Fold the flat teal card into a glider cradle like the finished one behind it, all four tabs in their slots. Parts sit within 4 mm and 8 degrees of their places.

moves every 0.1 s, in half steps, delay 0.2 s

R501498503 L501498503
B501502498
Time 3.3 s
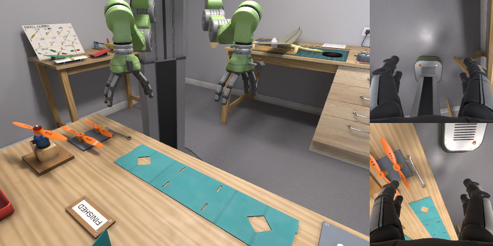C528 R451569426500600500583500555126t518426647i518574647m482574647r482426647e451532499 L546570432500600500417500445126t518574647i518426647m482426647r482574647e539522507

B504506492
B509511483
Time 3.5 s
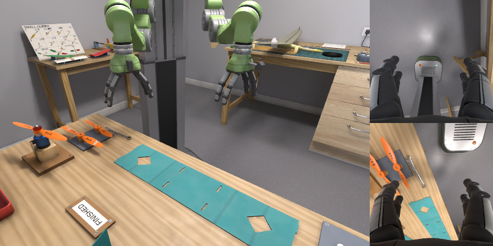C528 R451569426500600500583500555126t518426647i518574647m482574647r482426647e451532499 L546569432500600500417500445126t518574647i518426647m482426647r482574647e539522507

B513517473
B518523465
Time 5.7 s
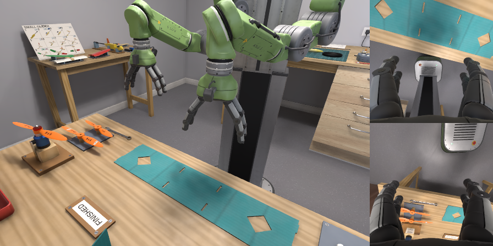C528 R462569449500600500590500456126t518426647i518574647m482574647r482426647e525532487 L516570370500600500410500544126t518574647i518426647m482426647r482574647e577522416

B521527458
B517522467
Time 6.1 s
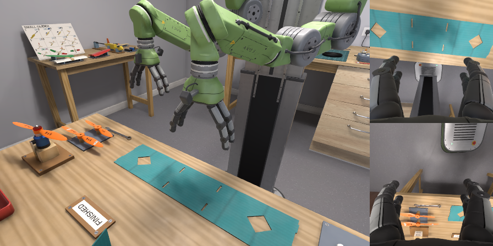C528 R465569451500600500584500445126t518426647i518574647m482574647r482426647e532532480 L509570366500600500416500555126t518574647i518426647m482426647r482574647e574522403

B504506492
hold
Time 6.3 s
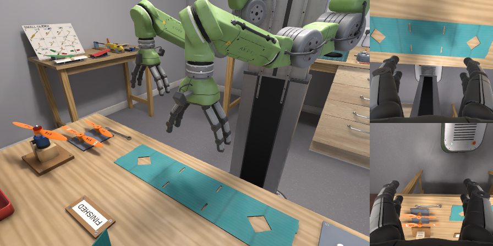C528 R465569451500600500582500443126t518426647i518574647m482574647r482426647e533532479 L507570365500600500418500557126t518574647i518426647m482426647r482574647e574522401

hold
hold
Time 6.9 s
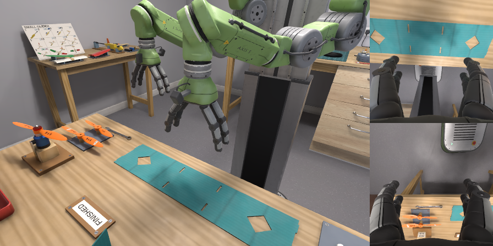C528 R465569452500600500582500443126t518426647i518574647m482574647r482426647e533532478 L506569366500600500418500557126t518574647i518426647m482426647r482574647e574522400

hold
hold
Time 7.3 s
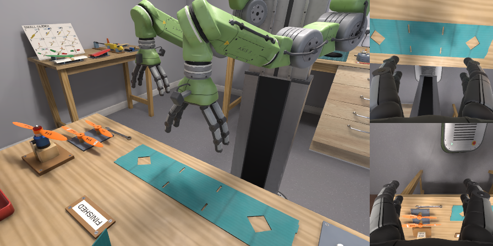C528 R465569452500600500582500443126t518426647i518574647m482574647r482426647e533532478 L507569365500600500418500557126t518574647i518426647m482426647r482574647e574522400

R512534444489502469500t500512500i500489500m500489500r500512500e459478482 L486544432483502513500t500495500i500505500m500505500r500495500
R512538439487502468500t500510500i500489500m500489500r500511500e455478481 L483548426483502513500t500497500i500504500m500504500r500496500
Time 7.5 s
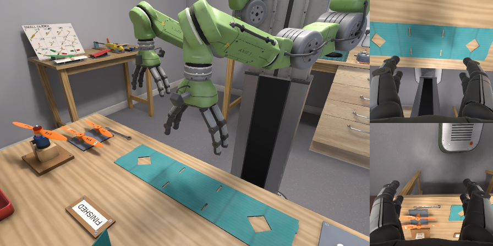C528 R467572448508600497581492443122t518431647i518569647m482569647r482431647e530531477 L505573361497600496418500558124t518570647i518430647m482430647r482570647e574524399

R515540439485504467500t500507500i500489500m500489500r500511500e453490480 L484550427483502513500t500497500e500518488
R514540440483504466500t500505500i500489500m500489500r500511500e452494479 L487548430483502513500t500498501i500505501m500505501r500495501e501516484
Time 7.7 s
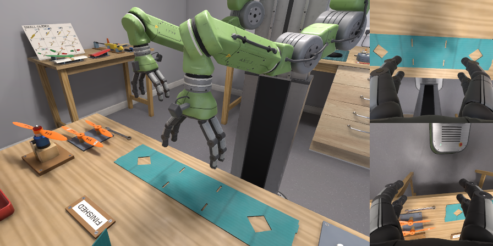C528 R468576441520598493579480443107t518439647i518562647m482562647r482439647e526529475 L503578353493599490419500558120t518568647i518432647m482432647r482568647e574527397

R514538440483504466500t500505500i500489500m500489500r500511500 L488548436486502510500t500488503i500519503m500519503r500481503
R515540441485506467500t500506500i500489500m500489500r500511500 L488546443490502508500t500500501i500502500m500502500r500498500
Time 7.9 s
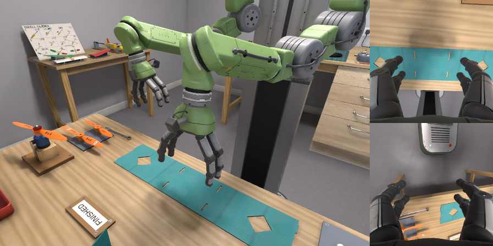C528 R469581434532594487575467443097t518442647i518555647m482555647r482445647e520528473 L501583345489598485419500559116t518566647i518434647m482434647r482566647e574528395

R514536443486506470500t500507500i500489500m500489500r500511500 L489542450t500492500i500512501m500512501r500488501
R512532451485506474500t500508500i500489500m500489500r500511500 L491540457t500505498i500490498m500490498r500510498
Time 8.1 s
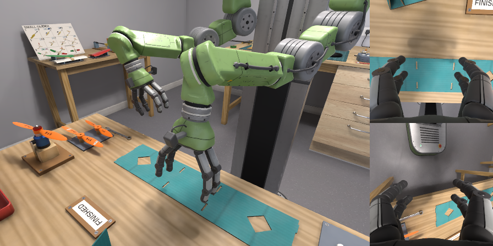C528 R471585428543588482569455444087t518446647i518549647m482549647r482452647e515529470 L499588339487597482420500559100t518560649i518444649m482444649r482556649e573529393

R506518471491504485500t500509500i500489500m500489500r500511500 L494536464
Rt500509500i500488500m500488500r500512500 L496530472i500490498m500490498r500510498
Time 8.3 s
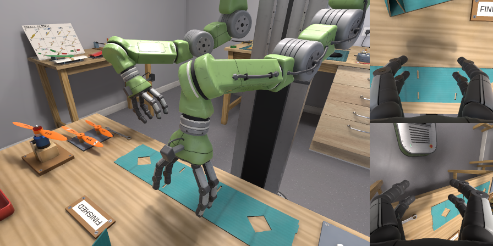C528 R472588422551583477563446445076t518450647i518542647m482542647r482458647e511532468 L498592334486597481420500559099t518560648i518444649m482444649r482556649e571527390

R504498500t500509500i500488500m500488500r500512500 L501516487
Rt500509500i500487500m500487500r500513500
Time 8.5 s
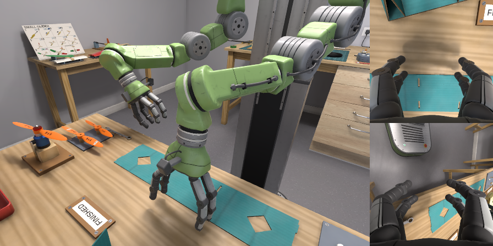C528 R472589421553581476561443445064t518456647i518536647m482536647r482465647e510532468 L497596331486597481420500559113t518565647i518436647m482436647r482564647e569526388

Rt500512499i500487499m500487499r500513499
Rt500512499i500494499m500494499r500506499
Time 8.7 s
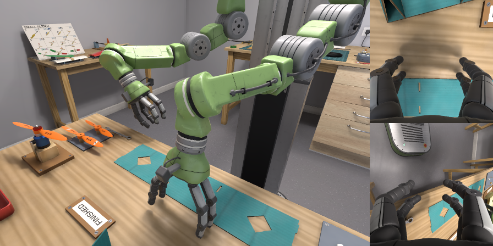C528 R473589421553581475561443445051t518462647i518528647m482528647r482472647e510532468 L497597330486597481420500559114t518565647i518435647m482435647r482565647e569526387

Rt500512500i500495500m500495500r500505500
Rt500512500
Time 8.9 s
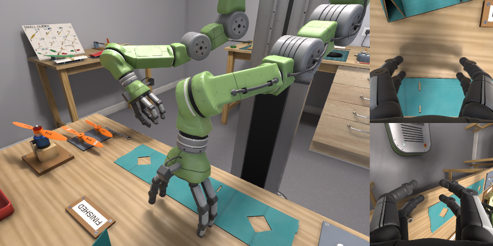C528 R473589421553581475561443445036t518469646i518522647m482522647r482479647e510532468 L497597330486597481420500559115t518565647i518435647m482435647r482566647e569526388

Rt500505499i500489497m500489497r500511497 L503498499
Rt500501500i500499500m500499500r500501500
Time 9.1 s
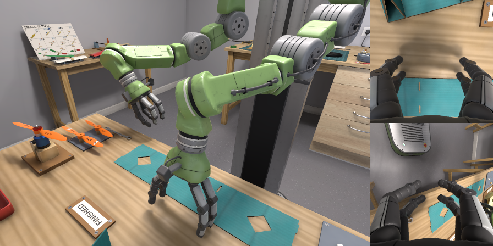C528 R473589421553581475561443445028t518477647i518520647m482520647r482480647e510532468 L497597330486597481420500559115t518565647i518435647m482435647r482566647e569526388

Rt500503499i500496499m500496499r500503499
Rt500512496i500487495m500487495r500513495
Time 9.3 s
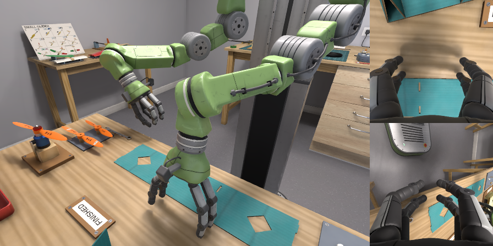C528 R472589421553581475561443445021t518479646i518515645m482515645r482485645e510532468 L497597330486597481420500559115t518565647i518434647m482435647r482566647e569526387

R503498502t500501501i500503501m500503501r500497501
R506498501t500498502 L504498500
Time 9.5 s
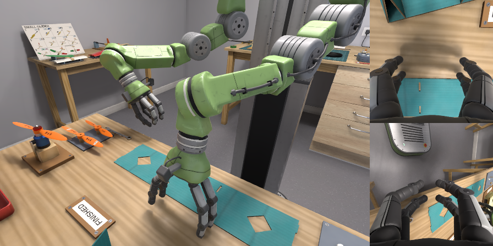C528 R473589421553581475561443445015t518483645i518513645m482513645r482487645e510532468 L497597330486597481420500559115t518565647i518434647m482435647r482566647e569526387

hold
hold
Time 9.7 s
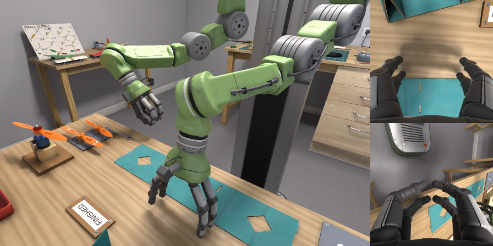C528 R473589421553581475561443445017t518482646i518515646m482515646r482485646e510533468 L497597330486597481420500559115t518565647i518434647m482435647r482566647e569526387

L503498502
R502498501
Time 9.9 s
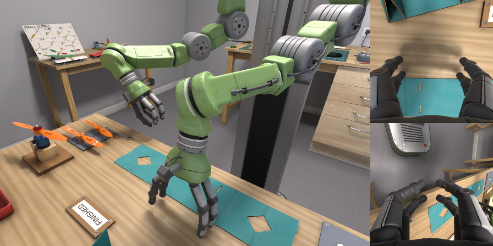C528 R473589421553581475561443445022t518481647i518519647m482519647r482481647e511533468 L498597330486597481420500559115t518565647i518434647m482434647r482566647e569526387

L503502502
L505508503
L507514504
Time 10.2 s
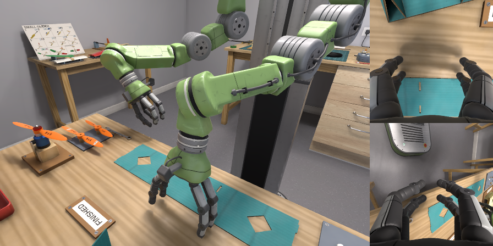C528 R473589421553581475561443445022t518481647i518519647m482519647r482481647e510532468 L498597330486597481420500559115t518565647i518434647m482434647r482566647e569526388

L506516506
L507514507
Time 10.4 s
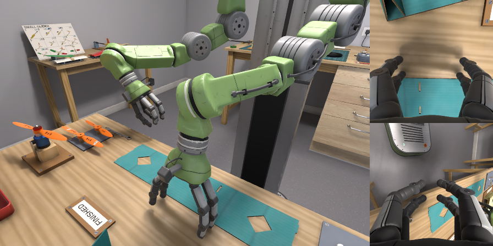C528 R473589421553581475561443445022t518481647i518519647m482519647r482481647e510533468 L498598331486597481420500559115t518565647i518434647m482434647r482566647e569527388

L510512511
L515512517
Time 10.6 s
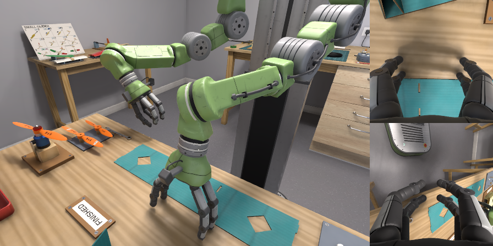C528 R473589421553581475561443445022t518481647i518519647m482519647r482481647e510532468 L498599331485597480420500560115t518565647i518434647m482434646r482566647e570527388

L520510524
L528508531m500503501
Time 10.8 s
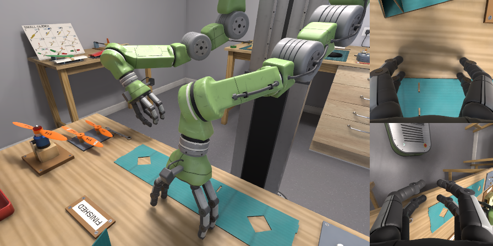C528 R473589421553581475561443445022t518481647i518519647m482519647r482481647e510532468 L499599332485597480420500560115t518565647i518434647m482433646r482567646e571529389

L531508538r500498501
L535508543r500497501
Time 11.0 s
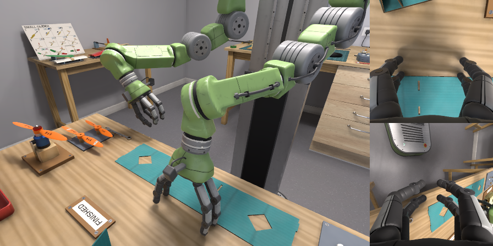C528 R473589421553581475561443445022t518481647i518519647m482519647r482481647e510533468 L501599335485597480420500560115t518565647i518434647m482432646r482567646e573531391

L536506544m500504501
L536506544r500496501
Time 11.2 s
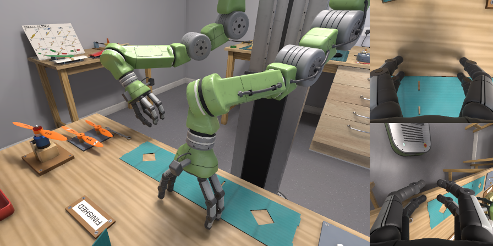C528 R473589421553581475561443445022t518481647i518519647m482519647r482481647e510533468 L503599339485597480420500560115t518565647i518434647m482433646r482567646e577534395

L532506539m500504501
L526506530
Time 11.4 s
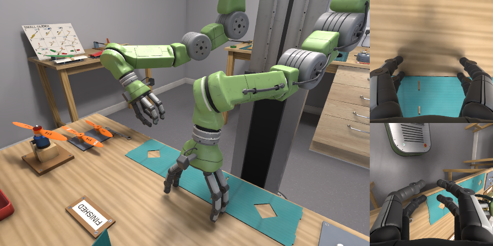C528 R473589421553581475561443445022t518481647i518519647m482519647r482481647e510533468 L507599343485597480420500560115t518565647i518434647m482434646r482567646e581537398

L520506522r500497501
L514506516
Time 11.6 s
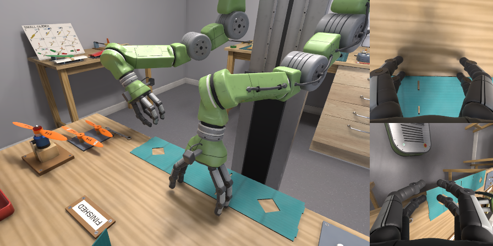C528 R473589421553581475561443445022t518481647i518519647m482519647r482481647e510533468 L509599346485597480420500560115t518565647i518434647m482434646r482566646e583539401

hold
Lm500503502
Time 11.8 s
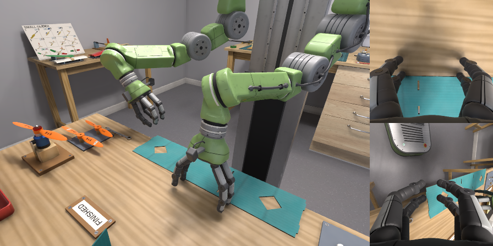C528 R473589421553581475561443445022t518481647i518519647m482519647r482481647e510533468 L510599347485597480420500560115t518565647i518434647m482434646r482565647e585539402

hold
hold
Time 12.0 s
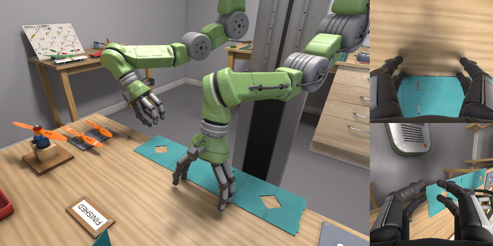C528 R473589421553581475561443445022t518481647i518519647m482519647r482481647e510533468 L510599348485597480420500559115t518565647i518434647m482434646r482565647e585539402

hold
R505512496 L506496499
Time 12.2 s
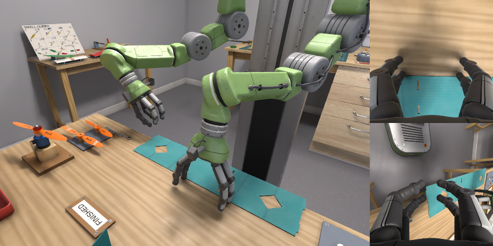C528 R473589421553581475561443445022t518481647i518519647m482519647r482481647e510533468 L510599348486597480420500559115t518565647i518434647m482434647r482565647e585539402

R505526492 L510484495m500503500
R508534491e499514497 L531480496505500496500r500499500
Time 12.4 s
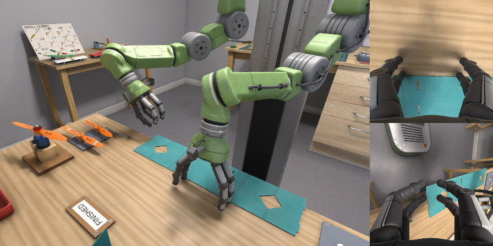C528 R473590421553581475561443445022t518481647i518519647m482519647r482481647e510533468 L510599348486597480420500560115t518565647i518434647m482435648r482564647e585539402

R510536492e501512498 L557486500510500492500m500498499r500501500
R512534496 L575494504514500490500
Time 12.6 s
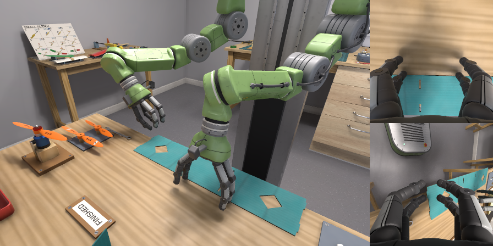C528 R473594420553581476561443445022t518481647i518519647m482519647r482481647e510535467 L513597347487597482420500560115t518565647i518434647m482438648r482564647e586539401

R512528496 L583498507515500488500r500502499
R513520494 L584500505515498488500
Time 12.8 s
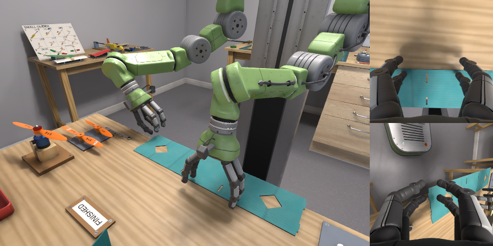C528 R474598419553581476561443445022t518481647i518519647m482519647r482481647e510536467 L520596347490599486420500560115t518565647i518434647m482436647r482564647e589538402

R515516491 L583504503516498486500
R520510487 L575512500513500487500
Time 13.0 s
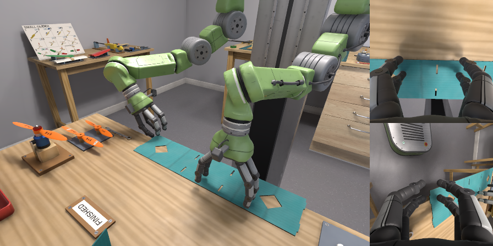C528 R475600418553581475561443445022t518481647i518519647m482519647r482481647e511537467 L529596348494599491420501559115t518565647i518434647m482435647r482565647e593539402

R523504486 L561518500511500490500
R520498487 L539522501506500494500
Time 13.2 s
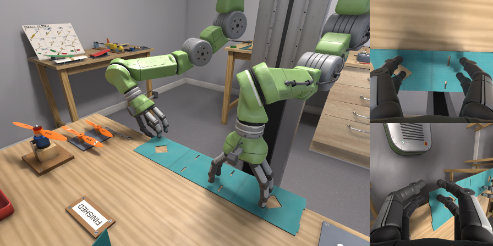C528 R477602417553581475561443445022t518481647i518519647m482519647r482481647e512538467 L537597348499600496420501559115t518565647i518434647m482435647r482565646e595539402

R518496490 L519522500502500497500
R510496495 L506516501
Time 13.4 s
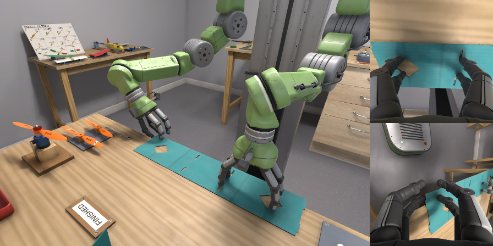C528 R479602415553581475561443445022t518481647i518519647m482519647r482481647e513539467 L541599348501600499419501559115t518566647i518434647m482435647r482566646e597539403

Lt500499500r500498501
hold
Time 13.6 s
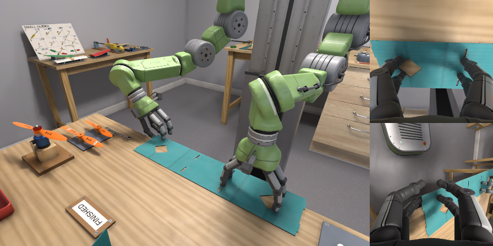C528 R480601415553581475562443445022t518481647i518519647m482519647r482481647e514539467 L541600348500600499420501559116t518567647i518434647m482435647r482567646e597539402

R501500498
Lt500498500r500498502
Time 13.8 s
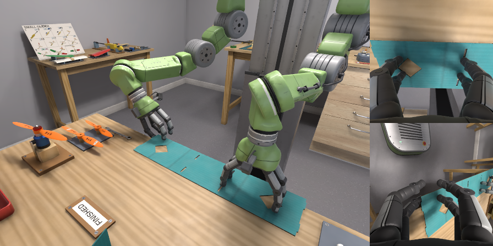C528 R480601415553581475561443445022t518481647i518519647m482519647r482481647e514539467 L541600348500600499420501559116t518566646i518434647m482435647r482567646e597539402

hold
Lr500497502
Lm500499500
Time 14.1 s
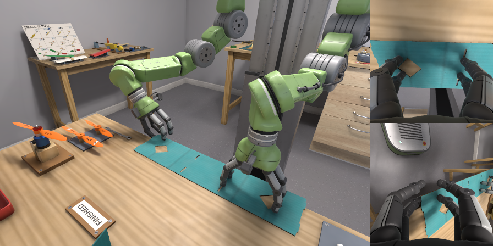C528 R480601415553581475561443445022t518481647i518519647m482519647r482481647e514539467 L541600348500600499420501559115t518566646i518434647m482435647r482567646e597539402

Lt500501500
hold
